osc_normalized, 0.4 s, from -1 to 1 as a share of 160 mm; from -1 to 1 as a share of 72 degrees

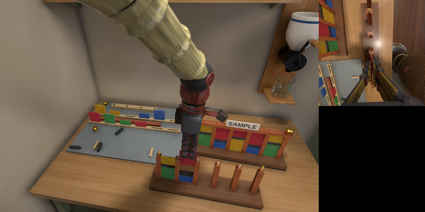R 504 -4 1000, 0 0 -100, -87 -49 0, 4. Base. Camera 119 -228 1490, 61 55 -57, 66 -75 -2

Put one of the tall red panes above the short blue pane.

[-0.002, -0.004, -0.215, -0.001, 0.003, 0.000, 1.00, 0.000, 0.000, 0.000]
